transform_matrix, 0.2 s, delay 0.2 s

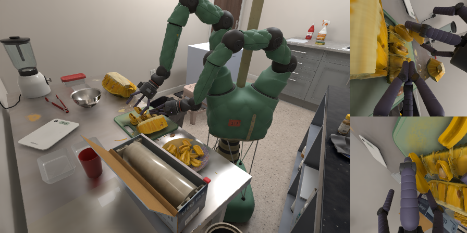R 217 -588 894, 47 -58 -67, -40 53 -75, 89. L 170 -507 849, 0 -96 -27, 0 -27 96, 2. Camera 1059 -299 1381, -85 -7 -53, -9 100 2
right matrix: -0.786 -0.402 0.469 0.217 -0.618 0.532 -0.579 -0.588 -0.017 -0.745 -0.667 0.894; gripper: 0.089
left matrix: 1.000 0.002 0.002 0.170 0.002 -0.273 -0.962 -0.507 -0.001 0.962 -0.273 0.849; gripper: 0.002

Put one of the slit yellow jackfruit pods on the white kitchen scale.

right matrix: -0.786 -0.402 0.470 0.222 -0.618 0.532 -0.579 -0.598 -0.017 -0.745 -0.667 0.897; gripper: 0.083
left matrix: 1.000 0.001 0.002 0.170 0.002 -0.277 -0.961 -0.507 -0.001 0.961 -0.277 0.849; gripper: 0.000
